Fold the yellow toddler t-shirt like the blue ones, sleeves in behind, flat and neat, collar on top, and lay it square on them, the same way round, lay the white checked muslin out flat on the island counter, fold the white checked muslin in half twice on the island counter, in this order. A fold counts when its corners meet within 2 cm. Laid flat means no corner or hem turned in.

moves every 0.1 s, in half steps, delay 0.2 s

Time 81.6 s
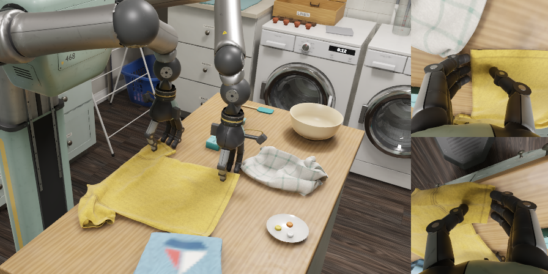C530 R478677536495600495567507574041t500470645i523527646m500528647r477529647e468570477 L525676505498600494467494406034t500527645i523476646m500475646r477476646e517565573

R496504496t500503499r500498499 L497508497t500497499m500500501r500500501
Rt500506498i500498500m500496499r500496499 L496508496t500494499i500502500m500502500r500502500
R495502494t500509498i500496500m500495499r500495499 L495508494t500491497i500504499m500504499r500504499
R493502493 L496508493t500495499i500503500m500503500r500503500
Rt500506499i500496500m500497499r500497499 L495506491t500495499i500504500m500504500r500504500
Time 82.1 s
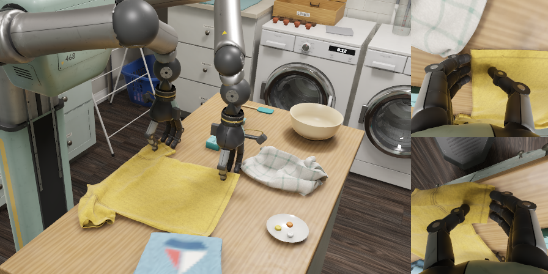C530 R478677536495600495567507574032t500475644i523525646m500525646r477525646e468570476 L525676504498600494467494406028t500522644i523477646m500476646r477477646e517565572

R495502494t500505499i500496500m500496499r500497499 L493506493t500496499i500503500m500504500r500504500
R495502494t500504499i500496500r500497500 Lt500496499i500504499
Rt500504499m500497500r500497500 L495506494t500496499m500504499r500504499
R496500496t500503500i500498500r500497500 Li500503500m500503500r500503500
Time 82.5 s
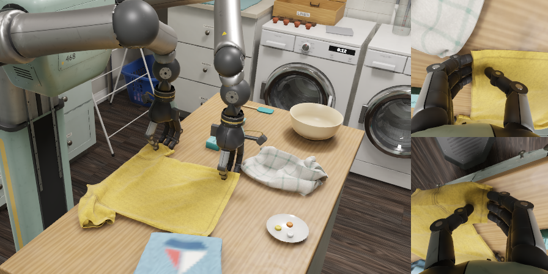C530 R478677535495600495567507574021t500482643i523521645m500520645r477521645e468570476 L525677504498600494467494406020t500517643i523480646m500480646r477480646e517566572

R496500496i500498500m500498500 L495504494t500497500m500503500
R496500496t500502500i500498500m500497500r500498500 Li500502500r500502500
R496500496t500502500i500498500r500498500 L495504494t500498500i500502500m500502500r500502500
Rt500502500i500498501m500498500r500498500 Lt500498500i500503500m500502500r500503500
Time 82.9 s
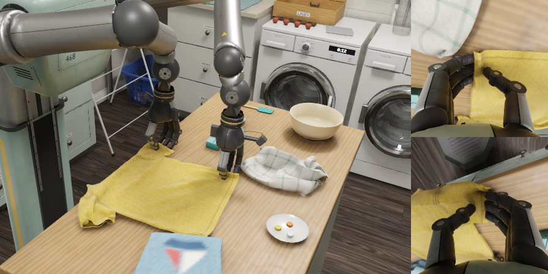C530 R477677535495600495567507574016t500484642i523518645m500518645r477518645e468570476 L525677503498600494466494406014t500514642i523483645m500483645r477482645e517566571

Rt500502500i500498501m500498500r500498500 Lm500502500
Rt500502500i500498500m500498500r500498500 Lt500498499m500503500r500502500
Rt500503500i500498500m500498500r500498500 Li500502500r500502500
Ri500498500m500498500r500498500 Lt500498499
Rt500502500i500498500m500498500r500498500 Lt500498500
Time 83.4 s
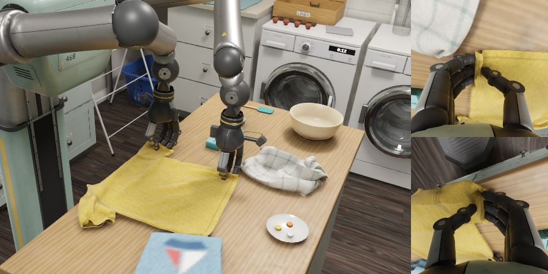C530 R477677534495600495567507574010t500488642i523515645m500515645r477515645e468570476 L524677503498600494466493406009t500512642i523486645m500486645r477486645e517566571

Rt500502499i500498500m500498500r500498500 Lm500501500
Rt500502499m500498500r500498500 Lr500501500
Rm500498500r500498500 Li500501500m500502500
Rt500502500i500499500 Lt500499500r500501500
Lr500501500
Ri500499500m500499500r500499500 Lt500498500
Rt500502500i500499501m500498500r500498500 Li500501501
Lm500502500r500501500
Ri500498500 Li500502500
Rt500502500m500497500r500498500 Lt500498499m500503500r500502500
Ri500498500m500497499
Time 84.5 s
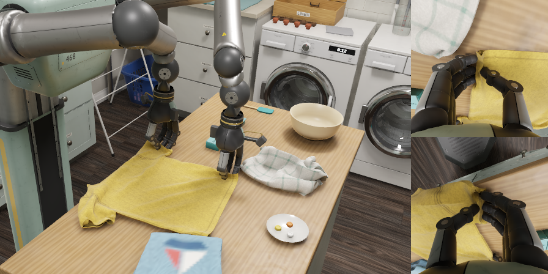C530 R477677534495600495567507574002t500492642i523510645m500511646r477510645e468570476 L524677503498600494467493406005t500510642i523488645m500487645r477488645e517566571

Rt500502500
Rt500503499i500498500m500497499r500498500
hold
Rm500496499 Lt500498500
R497498497t500503499i500499500 L496500498
R499488499 L496490498i500501500
R500478497 L497480497m500502500r500501500
R500474497r500499500 L497474497t500498499i500501500
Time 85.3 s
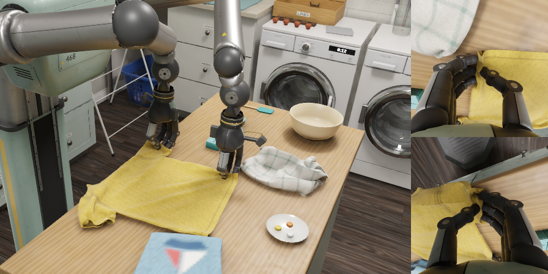C530 R477677534495600495567507574001t500492642i523507645m500511646r477507645e467570475 L524677502498600494466493406003t500509642i523489645m500488645r477489645e517566572

R500476500t500503499 L497474497i500501500m500503499r500502500
R503480500 L499478499i500501500
R504484499i500499500m500495499 L501484499
R504488499 L501488499t500498500i500501500m500503500
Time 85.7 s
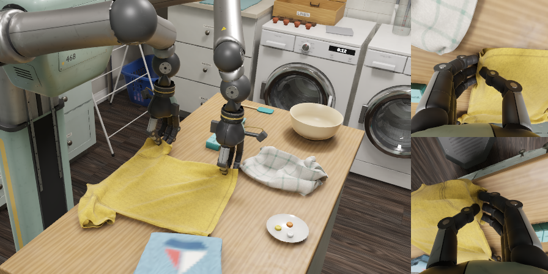C530 R478672534495600495567507574000t500493643i523507645m500511646r477507645e467567475 L524672502498600493466493406002t500508642i523490645m500488645r477490645e516563572

R506492500t500504499 L501492499
R508494503r500499500 L506494500
R508494506i500499500 L508494503t500497499i500501500m500503499r500501500
R513494507 L511494506
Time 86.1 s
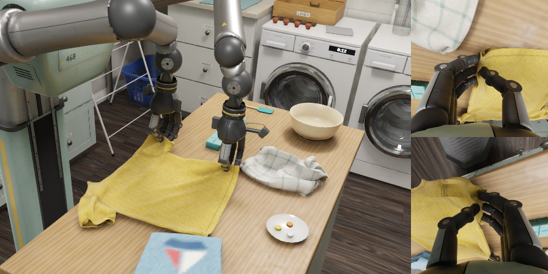C530 R480670534495600495567507574000t500493643i523506645m500510647r477507645e466566475 L525670502498600494466493406001t500508643i523491645m500489646r477491645e516562572

R514494509m500494498 L513496507i500501500
R515496510t500505498i500499500r500499500 L515496510t500497499i500501500r500501500
R515496510 L515496510m500504499
R518498510 L517498512
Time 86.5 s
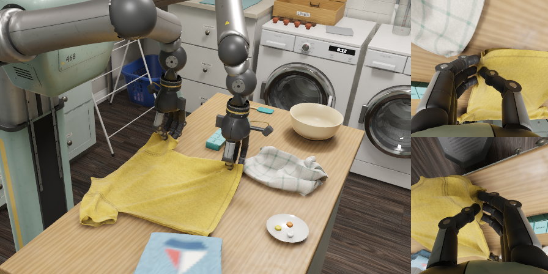C530 R483669536495600495567507574000t500493643i523506645m500511647r477506645e467565477 L528669503498600493466493406001t500508643i523492645m500489646r477492645e516561574

R517498512 L517498512t500496499
R510498507 L510498507i500501500r500501500
L501498501
hold
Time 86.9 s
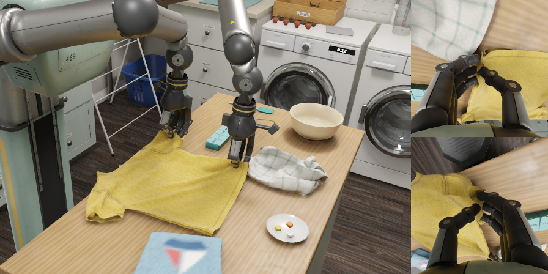C530 R487669538495600494567507574000t500493643i523505645m500511647r477505645e467566480 L533669505498600493466493406001t500508643i523492645m500489646r477492645e517561575

Lt500496498i500501500m500505499r500501500
hold
hold
Lt500495498i500501500r500501500
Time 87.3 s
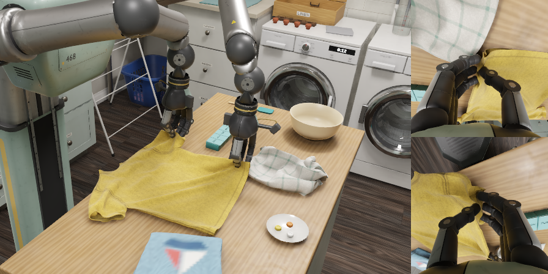C530 R487669538495600495567507574000t500493643i523505645m500511647r477505645e467566480 L533669505498600494466493406001t500507643i523493645m500489647r477493645e517562575

R495492494501498499500 L497498497
R491476487503492497500 L496496496504502499500
R488466478504488496500 L493494493506502497500m500506498r500501500
R487468474504488496500e483470464 L493494490506502497500
R485474473504488496500e483476461 L493496490506502497500
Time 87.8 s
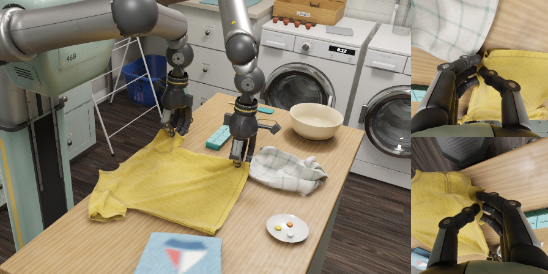C530 R487665537497600496564505577000t500493643i523505645m500511647r477505645e465563475 L533668505498600495466495406001t500507643i523494645m500489647r477494645e516561573

R485478473506488497500e483486456 L495496491506500497500
R484484468507486496500 L493498490507500496500
R483488464509484495500 L492498486507502493500
R481490460511484495500 L491498484509502492500
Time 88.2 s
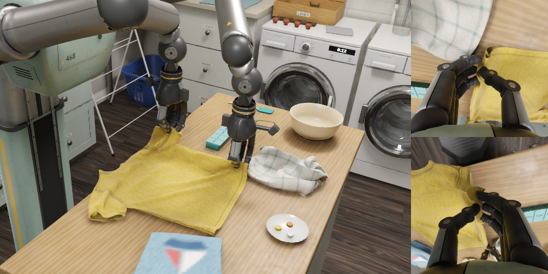C530 R484660530500600500556500583000t500493643i523505645m500511647r477505645e461558465 L532668503500600500465500406001t500507643i523494645m500489647r477494645e514560567

R482492454513482493500 L489498483509502492500
R480494453514482495500r500499500 L491500481509502492500
R480496453514482495500 L491502481510502490500
R482500457513482493500i500499500m500493498e450512423 L491502481509500492500
